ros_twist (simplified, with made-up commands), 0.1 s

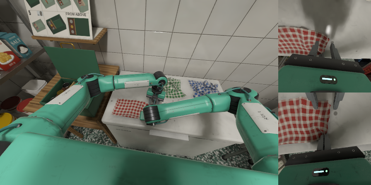R 416 -11 24, 32 1 -95, 1 -100 0, 2. L 510 -29 41, -26 5 -97, -19 -98 0, 40. Base. Head 9 52. Camera 131 11 653, 61 9 -79, 15 -99 0

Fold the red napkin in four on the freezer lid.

right_twist: {linear: {x: 0.000, y: 0.000, z: 0.000}, angular: {x: 0.00, y: 0.00, z: 0.00}}
right_gripper: {position: 0.003}
left_twist: {linear: {x: -0.002, y: -0.017, z: -0.043}, angular: {x: 0.00, y: 0.00, z: -0.22}}
left_gripper: {position: 0.040}
cmd_vel: {linear: {x: 0.000, y: 0.000}, angular: {z: 0.00}}
head: {pan: 0.00, tilt: 0.00}
